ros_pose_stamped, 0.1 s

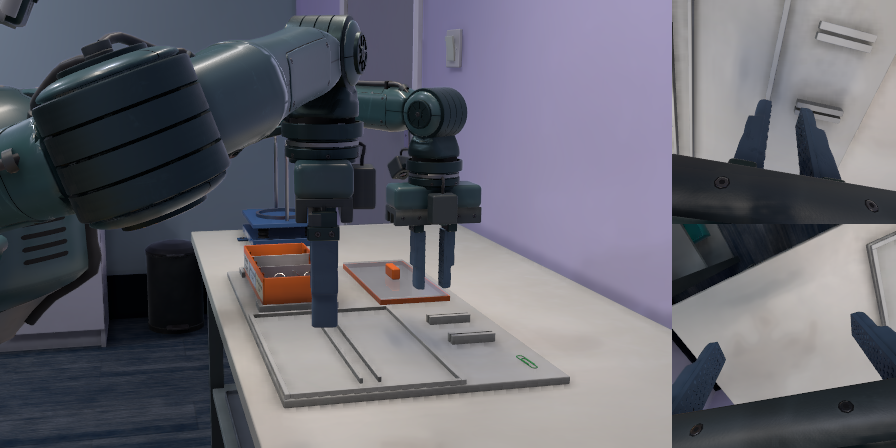R 393 -136 958, 0 0 -100, 0 100 0, 110. L 538 190 890, 0 0 -100, 98 18 0, 23. Base. Camera 377 -887 1157, 4 98 -18, 100 -4 0
right_pose: {position: {x: 0.3933, y: -0.1363, z: 0.9583}, orientation: {x: 0.000, y: 1.000, z: 0.001, w: 0.000}}
right_gripper: {position: 0.1100}
left_pose: {position: {x: 0.5381, y: 0.1904, z: 0.8903}, orientation: {x: -0.639, y: -0.769, z: -0.001, w: 0.002}}
left_gripper: {position: 0.0231}
base: {forward: 0.0000, left: 0.0000, turn_left: 0.000}

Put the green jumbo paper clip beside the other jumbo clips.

right_pose: {position: {x: 0.3934, y: -0.1363, z: 0.9583}, orientation: {x: 0.000, y: 1.000, z: 0.002, w: 0.000}}
left_pose: {position: {x: 0.5778, y: 0.1547, z: 0.8875}, orientation: {x: -0.636, y: -0.772, z: -0.001, w: 0.002}}
base: {forward: -0.0001, left: 0.0000, turn_left: 0.000}
